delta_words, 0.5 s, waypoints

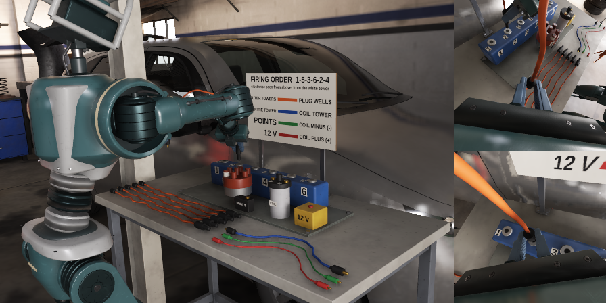R 24 348 1620, 21 72 66, 95 1 -31, 19. L -239 294 1589, 65 72 -22, -32 0 -95, 16. Base. Camera 1330, -1 22 98, 100 5 0

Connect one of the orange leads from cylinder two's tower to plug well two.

R right 0 tipaway 0 close 19 L right 7 up 2 away 1 tipleft 1 close 16 B499500500
